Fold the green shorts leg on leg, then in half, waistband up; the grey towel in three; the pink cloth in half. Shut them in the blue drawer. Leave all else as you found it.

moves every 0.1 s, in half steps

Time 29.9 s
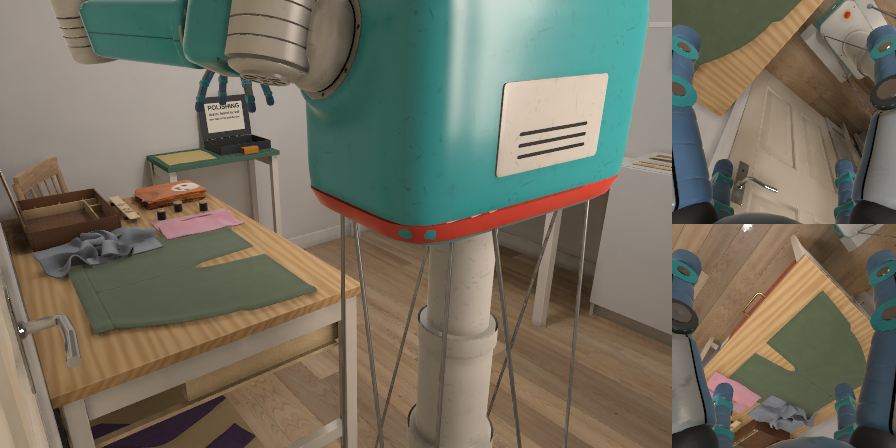C522 R525540540500600499416500446126t500427623i572500623m500572623r428500623e592513544 L452535496500600499583501555126t500573623i573500623m500427623r427500623e419500434

hold
hold
hold
B501500501
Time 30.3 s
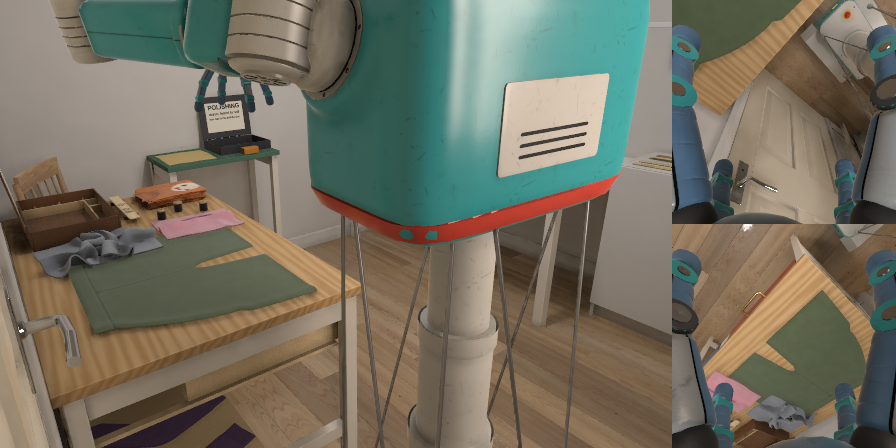C522 R524540540500600499416500445126t500427623i572500623m500572623r428500623e592513545 L452535495500600499583501556126t500573623i573500623m500427623r427500623e419500433

B507500510
B518501526
L497498503 B529502546
R490504509 L488504508 B536503566
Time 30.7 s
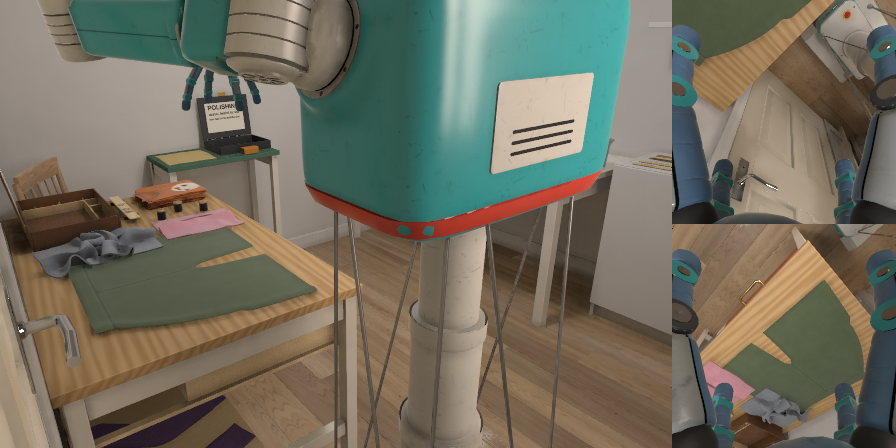C522 R512539545500600499420500440126t500427623i572500623m500572623r428500623e582513552 L443534495499600499579501561126t500573623i573500623m500427623r427500623e415500432

R487500502 L489502501 B539503574
B537505571
B532508550
B524510523
